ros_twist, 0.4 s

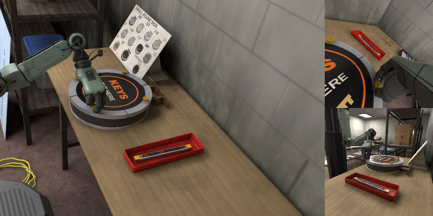R 468 -92 100, 0 0 -100, 14 -99 0, 15, tips 15 38 148, 31 70 150, 7 74 150, -13 51 67. Base. Camera 76 -1087 908, 48 65 -59, 86 -49 16

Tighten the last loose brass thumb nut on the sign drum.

twist: {linear: {x: 0.000, y: -0.002, z: -0.002}, angular: {x: 0.00, y: 0.00, z: 0.00}}
gripper: {position: 0.017}
thumb: {thumb_x: -0.026, thumb_y: -0.053, thumb_z: 0.015}
index: {index_x: 0.008, index_y: 0.028, index_z: 0.009}
middle: {middle_x: 0.001, middle_y: 0.025, middle_z: 0.009}
ring: {ring_x: 0.000, ring_y: 0.000, ring_z: 0.000}
cmd_vel: {linear: {x: 0.000, y: 0.000}, angular: {z: 0.000}}
